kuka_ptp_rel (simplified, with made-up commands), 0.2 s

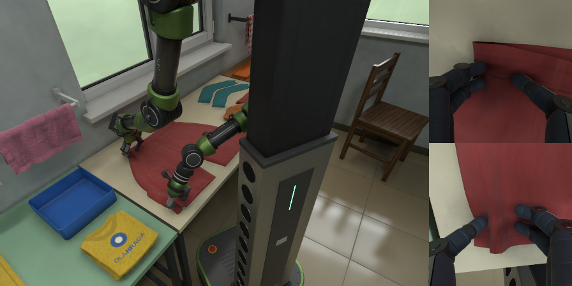R joints -86 15 50 21 -29 127, 128 281 166, 23 6 -97, 48 -88 6, 34, tips 0 -25 145, 12 26 147, -12 25 146. L joints 25 11 55 43 -59 68, 524 373 166, 18 17 -97, 48 -87 -6, 33, tips 0 24 144, 12 -26 146, -12 -27 147. Torso joints 789. Base. Camera -537 422 979, 71 -33 -62, -44 -90 -3

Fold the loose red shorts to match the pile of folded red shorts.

R: PTP_REL {A1 0.11, A2 -0.56, A3 1.01, A4 -0.34, A5 -0.61, A6 0.27}
R: GRIP(22.3)
R: SET_thumb({thumb_x 0.0, thumb_y 10.4, thumb_z -2.5})
R: SET_index({index_x 0.0, index_y -6.8, index_z -2.1})
R: SET_middle({middle_x 0.0, middle_y -9.4, middle_z -2.2})
L: PTP_REL {A1 -0.68, A2 0.02, A3 0.32, A4 -0.94, A5 0.22, A6 1.29}
L: GRIP(21.7)
L: SET_thumb({thumb_x 0.0, thumb_y -12.6, thumb_z -3.1})
L: SET_index({index_x 0.0, index_y 8.4, index_z -2.1})
L: SET_middle({middle_x 0.0, middle_y 9.3, middle_z -2.0})
